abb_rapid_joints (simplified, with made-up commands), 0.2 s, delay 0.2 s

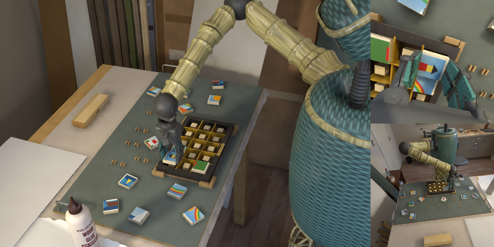R joints 112 31 59 115 -80 -65 -14, 640 -45 996, 0 0 -100, 100 1 0, 51. Torso joints 716. Base. Camera 86 961 2073, 34 -70 -63, -92 -38 -8
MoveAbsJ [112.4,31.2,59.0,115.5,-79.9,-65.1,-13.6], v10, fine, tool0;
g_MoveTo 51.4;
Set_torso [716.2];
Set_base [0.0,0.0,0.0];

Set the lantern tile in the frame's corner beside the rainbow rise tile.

MoveAbsJ [112.1,31.1,58.6,115.4,-80.3,-64.6,-13.6], v20, fine, tool0;
g_MoveTo 45.6;
